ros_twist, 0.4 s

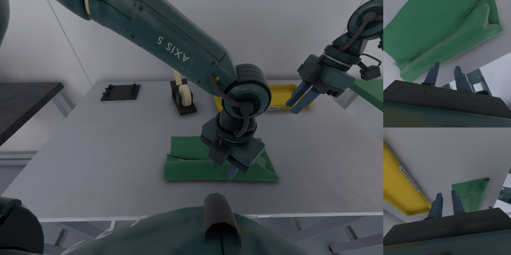R 494 -225 125, -3 26 -96, -99 -15 -1, 22. L 306 -35 62, -1 1 -100, -61 -80 0, 37. Base. Head 8 45. Camera 109 11 390, 70 10 -71, 14 -99 0

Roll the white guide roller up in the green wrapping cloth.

right_twist: {linear: {x: 0.000, y: 0.000, z: 0.000}, angular: {x: 0.00, y: 0.00, z: 0.00}}
right_gripper: {position: 0.022}
left_twist: {linear: {x: 0.011, y: 0.004, z: -0.014}, angular: {x: 0.00, y: -0.01, z: -0.03}}
left_gripper: {position: 0.037}
cmd_vel: {linear: {x: 0.000, y: 0.000}, angular: {z: 0.000}}
head: {pan: 0.00, tilt: 0.00}
